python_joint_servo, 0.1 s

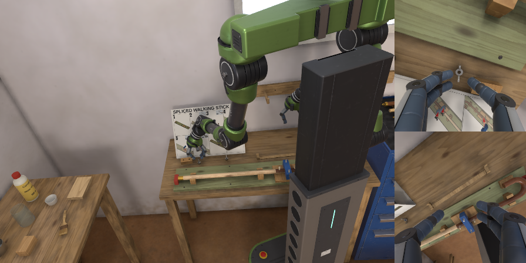R joints -5 -24 130 25 -75 141, 353 -152 237, 0 0 -100, -71 -70 0, 60, tips 0 -39 145, 12 38 147, -12 38 147. L joints 8 13 63 -42 -69 -92, 528 351 56, 0 0 -100, 13 99 0, 26, tips 0 22 146, 12 -21 146, -12 -21 146. Torso joints 816. Base. Camera -717 556 1171, 79 -15 -60, -29 -95 -15
right.servo_j([-0.085, -0.415, 2.274, 0.440, -1.314, 2.453])
right.gripper.move(0.060)
right.move_thumb(0.000, -0.039, 0.145)
right.move_index(0.012, 0.038, 0.147)
right.move_middle(-0.012, 0.038, 0.147)
left.servo_j([0.134, 0.221, 1.103, -0.725, -1.212, -1.610])
left.gripper.move(0.026)
left.move_thumb(0.000, 0.022, 0.146)
left.move_index(0.012, -0.021, 0.146)
left.move_middle(-0.012, -0.021, 0.146)
torso.move(0.816)
base.move(0.000, 0.000, 0.000)

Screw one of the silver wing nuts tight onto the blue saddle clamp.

right.servo_j([-0.086, -0.415, 2.274, 0.441, -1.315, 2.452])
right.gripper.move(0.059)
left.servo_j([0.134, 0.222, 1.095, -0.727, -1.207, -1.606])
left.move_middle(-0.012, -0.020, 0.146)
